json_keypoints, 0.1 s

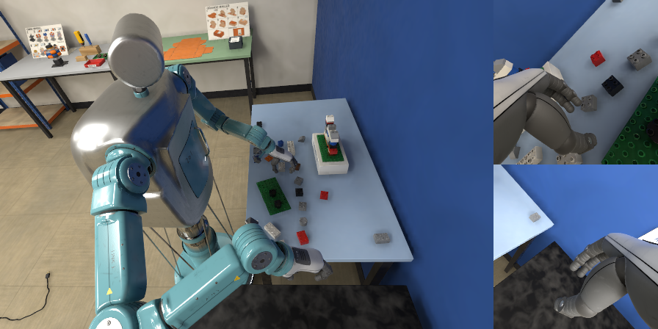R 454 -360 289, 0 0 -100, 99 15 0, 48, tips 15 15 125, 21 78 125, 4 78 125. L 427 176 86, 0 2 -100, -100 -2 0, 48, tips 15 -15 124, 21 -78 125, 4 -78 125. Base. Camera 402 -613 926, -12 70 -70, 99 6 -11
{"right": {"points": [453.6, -359.5, 408.7, 420.0, -365.2, 288.7, 487.2, -354.8, 288.7], "thumb": [15.2, 15.3, 124.6], "index": [21.1, 78.2, 125.4], "middle": [4.1, 78.3, 125.4]}, "left": {"points": [426.3, 174.1, 206.0, 392.7, 175.3, 85.9, 460.5, 176.9, 86.1], "thumb": [15.3, -15.2, 123.8], "index": [21.1, -78.2, 124.8], "middle": [3.8, -77.9, 125.1]}, "base": [0.0, 0.0, 0.000]}

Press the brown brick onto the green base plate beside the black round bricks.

{"right": {"points": [453.5, -359.6, 408.7, 419.8, -365.3, 288.7, 487.2, -354.9, 288.7], "thumb": [15.4, 15.0, 124.6], "index": [21.0, 78.1, 125.7], "middle": [4.2, 78.5, 125.4]}, "left": {"points": [462.5, 228.5, 195.0, 429.1, 236.0, 75.0, 495.7, 222.3, 74.9], "thumb": [15.4, -15.0, 123.8], "index": [21.1, -78.3, 124.8], "middle": [3.8, -77.9, 125.0]}, "base": [-0.2, 0.2, 0.000]}
